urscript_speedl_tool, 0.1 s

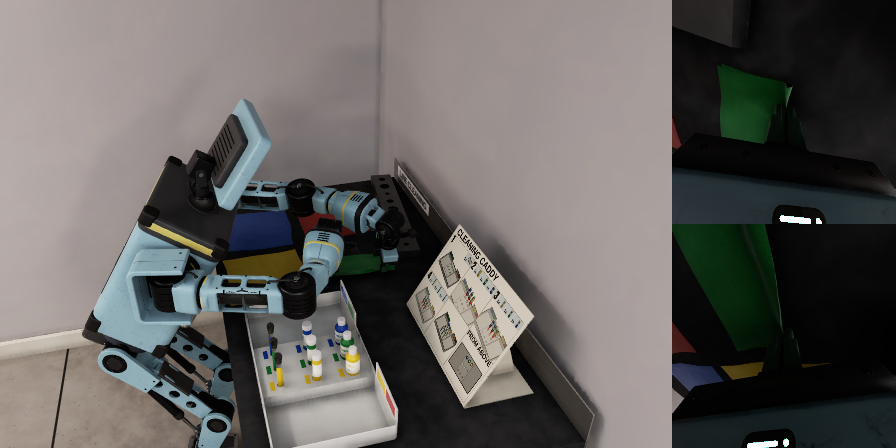R -47 1190 1625, -5 96 28, 16 29 -94, 2. L 134 1192 1655, -5 96 27, 15 27 -95, 2. Base. Camera 1216, -1 53 85, 100 2 0

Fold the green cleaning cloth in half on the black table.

speedl(in_tool([0.000, 0.000, 0.000, 0.00, 0.00, 0.00]), a=5) # right
rq_move(248) # right
speedl(in_tool([0.001, 0.008, -0.003, 0.00, 0.00, 0.00]), a=5) # left
rq_move(248) # left
set_base([0.000, 0.000, 0.00])
